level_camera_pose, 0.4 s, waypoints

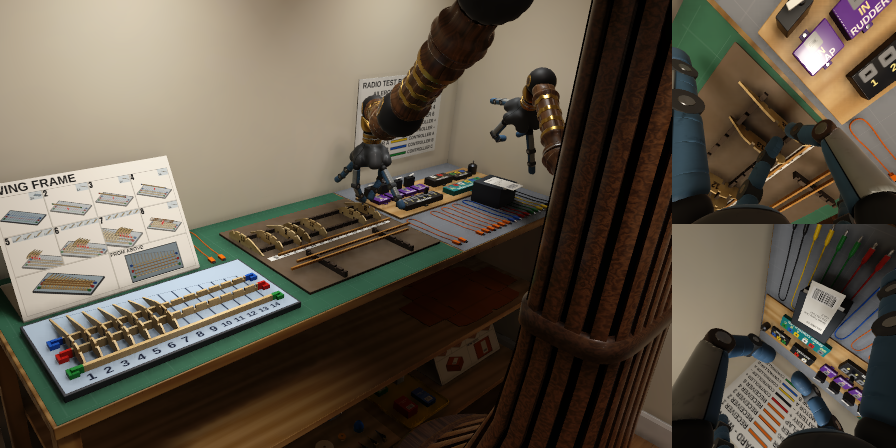R 610 476 1874, -1 77 64, -94 22 -27, 37, tips 0 -29 163, 146 0 157, 0 28 163, -146 0 158. L 135 652 1716, 0 100 0, 75 1 66, 11, tips 0 15 179, 144 0 159, 0 -15 179, -146 0 158. Base. Camera 1483, 2 40 92, 100 -5 0
R653619719499577564406522473037t500500500i500500500m500500500r500500500 L534663679500600500575501566011t500500500i500500500m500500500r500500500 B500500500

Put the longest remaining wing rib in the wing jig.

L533669679500600500575501566011i502500498m500501500
